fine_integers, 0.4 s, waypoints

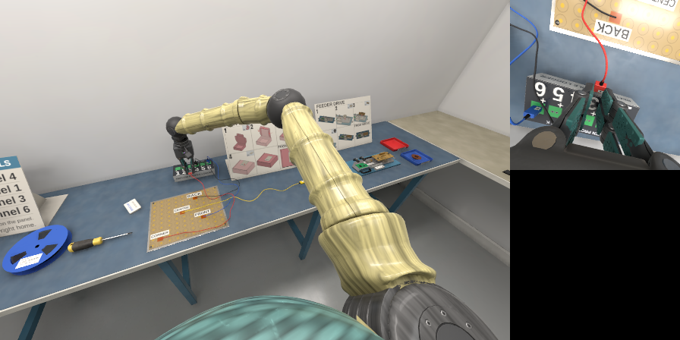R 908 -43 74, 1 0 -100, 14 99 1, 16. Base. Head -25 41. Camera 126 -37 680, 68 -32 -66, -43 -90 0
90789,-4263,7399,2231,31279,78,1632,0,0,0,-4445,7163

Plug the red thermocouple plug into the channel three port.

91864,-4332,7999,2113,29644,-133,1359,0,0,8,-4381,7164
